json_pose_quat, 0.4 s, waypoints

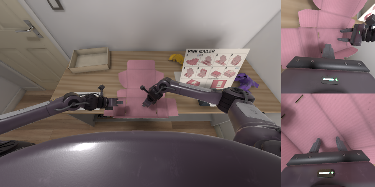R 437 -41 861, 16 23 -96, 83 -55 0, 52. L 394 134 951, 34 -57 -75, -22 -82 53, 0. Base. Head 0 60. Camera 117 1 1552, 50 0 -87, 0 -100 0
{"right": {"position": [0.437, -0.041, 0.861], "rotation": [0.067, -0.871, -0.469, -0.125], "gripper": 0.052}, "left": {"position": [0.394, 0.134, 0.951], "rotation": [0.295, 0.933, -0.054, 0.197], "gripper": 0.000}, "base": [0.000, 0.000, 0.000], "head": [0.001, 1.047]}

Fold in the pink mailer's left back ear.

{"right": {"position": [0.435, -0.043, 0.848], "rotation": [0.067, -0.869, -0.475, -0.122]}, "left": {"position": [0.471, 0.191, 0.930], "rotation": [0.312, 0.942, -0.068, 0.106]}}
